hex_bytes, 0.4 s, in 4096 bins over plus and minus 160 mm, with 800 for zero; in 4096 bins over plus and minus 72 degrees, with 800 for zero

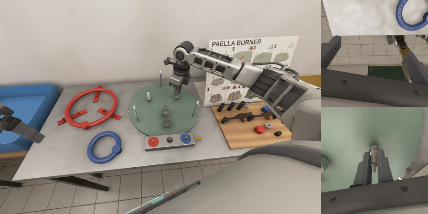R 86 431 437, 0 100 0, 56 0 83, 11. L -358 274 132, 0 100 0, 99 0 -14, 110. Base. Head -22 52. Camera 1340, 0 78 62, 100 0 0

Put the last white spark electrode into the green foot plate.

80180180080A7F9800C60800800800800800800000800800800800800
